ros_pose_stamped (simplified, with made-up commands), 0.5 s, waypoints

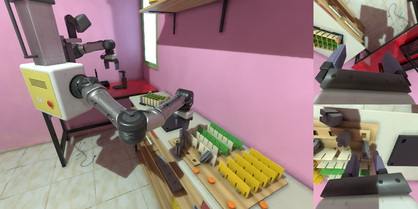R 229 -674 112, 0 0 -100, 40 91 0, 38. L 448 12 336, 0 0 -100, 0 100 0, 94. Base. Camera -442 -883 557, 80 44 -41, 48 -88 -1
right_pose: {position: {x: 0.2290, y: -0.6739, z: 0.1123}, orientation: {x: 0.207, y: 0.978, z: 0.002, w: 0.000}}
right_gripper: {position: 0.0383}
left_pose: {position: {x: 0.4485, y: 0.0121, z: 0.3361}, orientation: {x: 0.000, y: -1.000, z: 0.000, w: 0.000}}
left_gripper: {position: 0.0940}
base: {forward: 0.0000, left: 0.0000, turn_left: 0.000}

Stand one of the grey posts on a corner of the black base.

right_pose: {position: {x: 0.2292, y: -0.6737, z: 0.0698}, orientation: {x: 0.206, y: 0.978, z: 0.002, w: 0.000}}
left_pose: {position: {x: 0.4486, y: 0.0122, z: 0.3361}, orientation: {x: 0.000, y: -1.000, z: 0.000, w: 0.000}}
